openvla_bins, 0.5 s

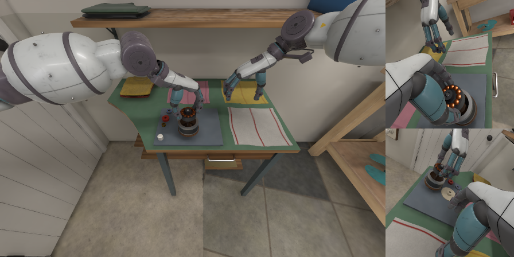R 208 -137 581, 0 68 74, -100 -6 6, 96, tips 21 -1 153, 34 116 155, 9 116 155. L -19 -66 536, 6 72 69, -82 42 -37, 56, tips 21 -18 154, 34 -95 155, 9 -95 155. Base. Head 0 48. Camera 1237, 0 -67 -74

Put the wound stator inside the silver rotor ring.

128 128 128 128 128 128 206 128 128 128 128 128 128 128 128 128 128 133 134 128 127 129 89 128 128 128 128 128 128 128 128 128 128 128 128 128 128
